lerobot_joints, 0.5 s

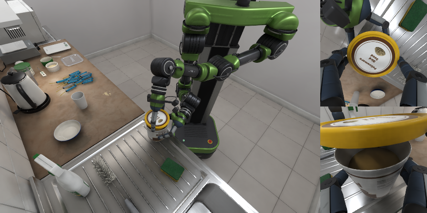R joints 0 -6 136 -31 -58 124, 514 -398 130, 36 -89 -27, -93 -37 0, 90, tips 0 -53 146, 12 55 147, -12 55 147. L joints -59 78 35 -28 -84 -137, 514 -401 216, 0 0 -100, 98 -21 0, 109, tips 0 63 147, 12 -64 147, -12 -64 147. Torso joints 496. Camera 941 -386 765, -67 0 -74, -4 100 3
{"right_j1.pos": 0.3, "right_j2.pos": -5.8, "right_j3.pos": 135.8, "right_j4.pos": -31.4, "right_j5.pos": -57.7, "right_j6.pos": 124.3, "right_grip.pos": 72, "right_thumb_x.pos": 0.0, "right_thumb_y.pos": -52.7, "right_thumb_z.pos": 145.6, "right_index_x.pos": 11.5, "right_index_y.pos": 55.0, "right_index_z.pos": 147.1, "right_middle_x.pos": -11.5, "right_middle_y.pos": 54.8, "right_middle_z.pos": 147.1, "left_j1.pos": -59.0, "left_j2.pos": 78.5, "left_j3.pos": 34.8, "left_j4.pos": -28.0, "left_j5.pos": -84.2, "left_j6.pos": -137.3, "left_grip.pos": 87, "left_thumb_x.pos": 0.0, "left_thumb_y.pos": 62.6, "left_thumb_z.pos": 146.5, "left_index_x.pos": 11.5, "left_index_y.pos": -64.0, "left_index_z.pos": 147.4, "left_middle_x.pos": -11.5, "left_middle_y.pos": -63.9, "left_middle_z.pos": 147.4, "t1.pos": 496.3}

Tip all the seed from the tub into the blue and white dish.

{"right_j1.pos": 0.3, "right_j2.pos": -5.8, "right_j3.pos": 135.8, "right_j4.pos": -31.4, "right_j5.pos": -57.7, "right_j6.pos": 124.3, "right_grip.pos": 60, "right_thumb_x.pos": 0.0, "right_thumb_y.pos": -22.6, "right_thumb_z.pos": 143.0, "right_index_x.pos": 11.5, "right_index_y.pos": 27.7, "right_index_z.pos": 146.0, "right_middle_x.pos": -11.5, "right_middle_y.pos": 27.5, "right_middle_z.pos": 146.0, "left_j1.pos": -59.0, "left_j2.pos": 80.4, "left_j3.pos": 32.5, "left_j4.pos": -28.0, "left_j5.pos": -84.0, "left_j6.pos": -137.2, "left_grip.pos": 75, "left_thumb_x.pos": 0.0, "left_thumb_y.pos": 31.8, "left_thumb_z.pos": 148.2, "left_index_x.pos": 11.5, "left_index_y.pos": -36.1, "left_index_z.pos": 149.4, "left_middle_x.pos": -11.5, "left_middle_y.pos": -36.0, "left_middle_z.pos": 149.5, "t1.pos": 496.2}
